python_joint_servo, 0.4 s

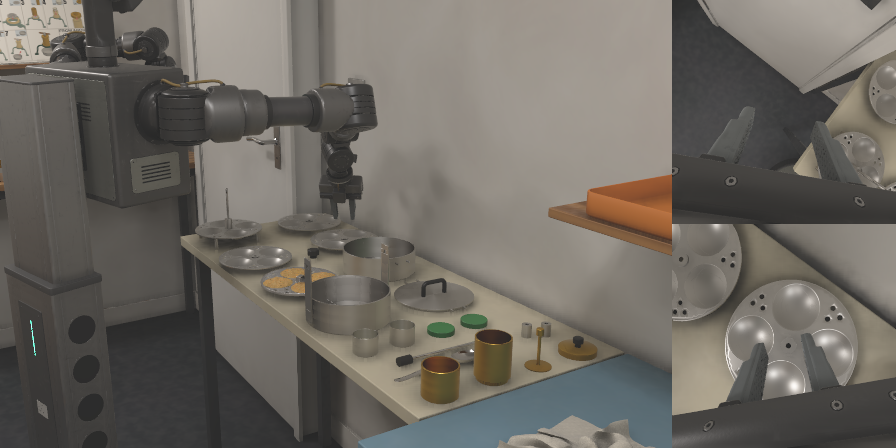R joints 89 22 -109 82 -47 -10 -65, 666 -126 889, 37 25 -89, 55 -83 0, 36. L joints 112 58 -98 117 -84 -8 -24, 539 394 1077, 42 6 -91, 14 -99 0, 60. Torso joints 752. Base. Camera -838 -1536 1455, 69 66 -28, 69 -72 -1
right.servo_j([1.556, 0.387, -1.903, 1.424, -0.817, -0.167, -1.139])
right.gripper.move(0.036)
left.servo_j([1.949, 1.012, -1.715, 2.038, -1.464, -0.140, -0.417])
left.gripper.move(0.060)
torso.move(0.752)
base.move(0.000, 0.000, 0.000)

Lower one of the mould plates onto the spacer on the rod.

right.servo_j([1.493, 0.360, -1.919, 1.354, -0.763, -0.176, -1.184])
